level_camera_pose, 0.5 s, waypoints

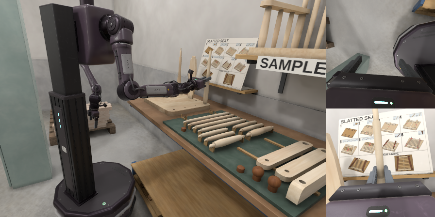R 297 185 1188, 81 -24 54, 55 0 -83, 19. L -535 588 1331, -19 97 13, 58 22 -79, 110. Base. Camera 1162, 1 32 95, 100 -3 0
R574546547581476554555500417019 L366647583481597513558522421110 B500500500

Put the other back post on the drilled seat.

R574549547581476554555499417000
